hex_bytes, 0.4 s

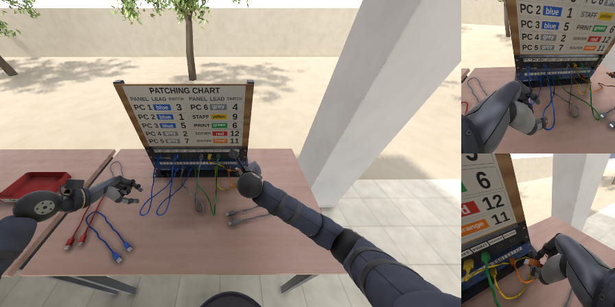R 45 500 441, -42 76 50, 77 0 64, 5, tips 16 33 124, 16 59 125, 7 45 62, -11 43 56, -22 42 51. L -335 477 311, 63 77 9, 14 0 -99, 17, tips 15 -24 124, 15 -70 125, 7 -43 74, -10 -40 66, -21 -39 60. Base. Head 0 42. Camera 1471, 0 67 74, 100 0 0

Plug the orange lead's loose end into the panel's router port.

90784B8A75867F9AE0FFF800800800800800800800800800800800800800800800800800800800800800D20800800800800800800800800800800800800800800800800800800800800
